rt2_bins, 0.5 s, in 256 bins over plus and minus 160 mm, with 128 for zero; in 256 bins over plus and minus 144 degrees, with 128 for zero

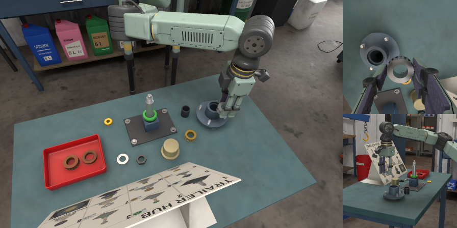R 745 173 147, 1 0 -100, 100 -3 1, 44. Base. Camera 1107 -88 642, -57 14 -81, 15 99 7

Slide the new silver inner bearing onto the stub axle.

0 113 42 164 128 128 128 182 128 128 128
